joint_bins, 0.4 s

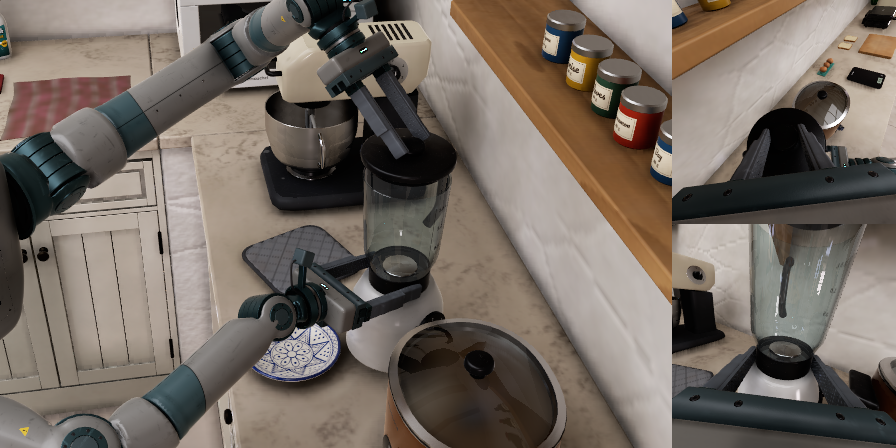R joints 66 -21 -79 69 -154 22 36, 561 519 165, 29 94 -16, 96 -29 0, 98. L joints -33 99 72 108 -89 82 24, 566 535 418, 72 -4 -69, -5 -100 0, 51. Torso joints 713. Camera 1136 -561 1129, -44 69 -58, 83 55 2

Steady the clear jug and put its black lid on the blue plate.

128 128 128 128 128 128 128 185 134 121 130 133 134 135 122 81 128
